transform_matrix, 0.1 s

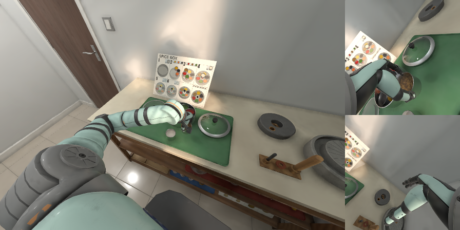R 522 -139 537, 0 0 -100, 100 0 0, 81, tips 13 -10 103, 18 89 104, 3 90 105. L 448 191 98, 0 0 -100, -100 9 0, 33, tips 13 -8 104, 13 -70 105, 6 -36 57. Base. Head 32 42. Camera 118 44 569, 56 39 -73, 52 -85 -6
right matrix: 0.000 1.000 -0.001 0.522 1.000 0.000 -0.003 -0.139 -0.003 -0.001 -1.000 0.537; gripper: 0.081; thumb: 0.013 -0.010 0.103; index: 0.018 0.089 0.104; middle: 0.003 0.090 0.105
left matrix: -0.087 -0.996 -0.003 0.448 -0.996 0.087 0.002 0.191 -0.002 0.003 -1.000 0.098; gripper: 0.033; thumb: 0.013 -0.008 0.104; index: 0.013 -0.070 0.105; middle: 0.006 -0.036 0.057
base: 0.000 0.000 0.000
head: 0.556 0.731

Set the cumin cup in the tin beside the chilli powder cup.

right matrix: 0.000 1.000 -0.002 0.522 1.000 0.000 -0.003 -0.138 -0.003 -0.002 -1.000 0.537
left matrix: -0.259 -0.966 -0.004 0.498 -0.966 0.259 0.002 0.214 -0.001 0.004 -1.000 0.108; gripper: 0.018; thumb: 0.014 -0.020 0.103; index: 0.014 -0.057 0.104; middle: 0.005 -0.036 0.055
